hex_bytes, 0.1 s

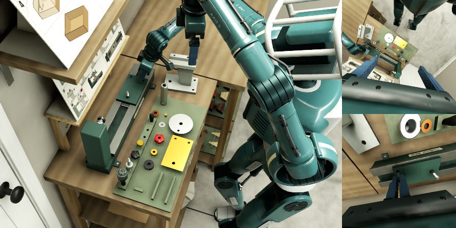R -64 1208 1086, -26 96 9, -31 0 -95, 6. L 83 761 794, 0 100 0, 3 0 -100, 110. Base. Camera 1324, 3 80 59, 100 -4 0

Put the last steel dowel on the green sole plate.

807800819800800800FF0800800800800800800000800800800
